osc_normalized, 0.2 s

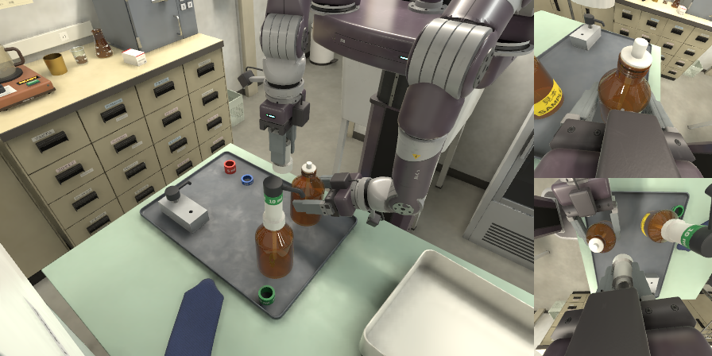R 436 -28 220, 2 0 -100, 97 26 2, 31. L 379 0 78, 20 -88 -42, -97 -23 0, 77. Base. Camera 840 329 633, -53 -53 -67, -69 73 -3

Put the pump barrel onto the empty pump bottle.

[-0.181, 0.084, 0.112, -0.003, 0.004, 0.229, 0.40, 0.000, 0.000, 0.000, 0.000, 0.000, 0.000, -0.52, 0.000, 0.000, 0.000]
